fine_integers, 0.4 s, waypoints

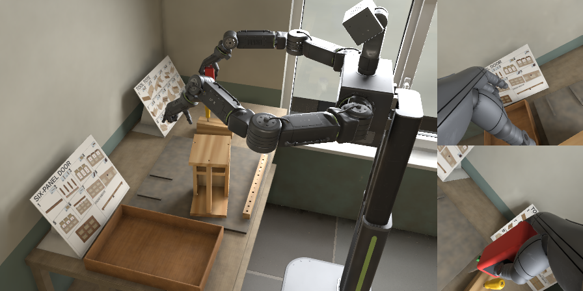R 707 -311 1200, -4 1 -100, 98 22 -4, 36, tips 13 15 104, 17 62 105, 3 64 105, -11 54 102, -24 60 92. L 675 199 1277, 2 -16 -99, -98 -20 1, 60, tips 13 10 103, 13 -88 104, 5 -37 63, -8 -34 55, -18 -33 50. Base. Camera 175 1445 2134, 21 -78 -58, -96 -28 2
70657,-31106,120024,-19440,-24184,290,3599,1270,1459,10414,1716,6208,10515,310,6429,10529,-1133,5434,10158,-2366,5973,9193,67533,19918,127683,23392,-19144,1868,6046,1256,1040,10315,1260,-8833,10404,514,-3699,6251,-829,-3377,5522,-1777,-3252,4983,0,0,0

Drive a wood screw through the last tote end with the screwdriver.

70640,-31083,120156,-19451,-24192,338,2102,1869,6040,8225,1679,3020,9199,370,4412,9728,-1030,5832,10249,-2358,5960,9192,67511,19965,127699,23407,-19122,2022,7541,1221,990,10351,1983,-8890,10398,475,-7817,10443,-832,-3380,5504,-1810,-3256,4990,1,4,7
